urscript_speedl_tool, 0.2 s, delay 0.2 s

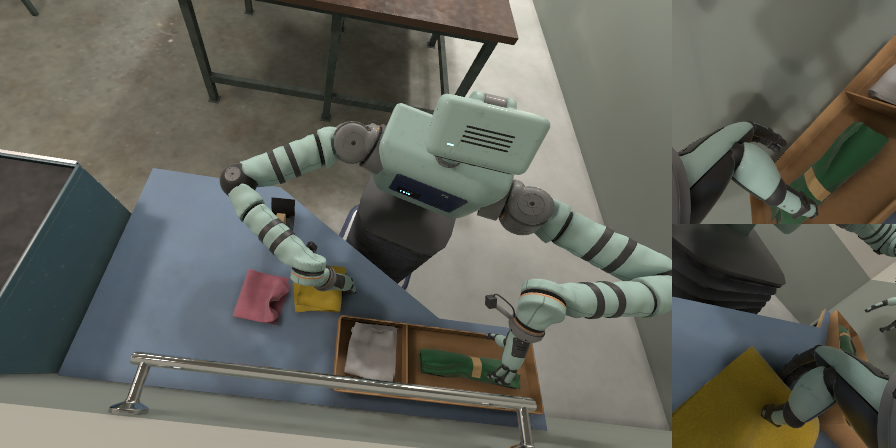R 104 861 214, -4 100 0, 99 4 -12, 36, tips 13 15 104, 18 63 105, 3 64 105. L 453 733 28, 0 100 0, 11 0 99, 74, tips 13 4 104, 18 -82 106, 4 -83 105. Base. Camera 875, 10 90 43, 99 -11 0

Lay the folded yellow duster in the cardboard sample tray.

speedl(in_tool([-0.001, -0.002, 0.004, -0.14, -0.01, 0.00]), a=5) # right
rq_move(142) # right
set_thumb([0.000, 0.000, 0.000]) # right
set_index([0.000, 0.000, 0.000]) # right
set_middle([0.000, 0.000, 0.000]) # right
speedl(in_tool([0.000, 0.000, 0.000, 0.00, 0.00, 0.00]), a=5) # left
rq_move(20) # left
set_thumb([0.000, 0.000, 0.000]) # left
set_index([0.000, 0.000, 0.000]) # left
set_middle([0.000, 0.000, 0.000]) # left
set_base([0.000, 0.000, 0.00])
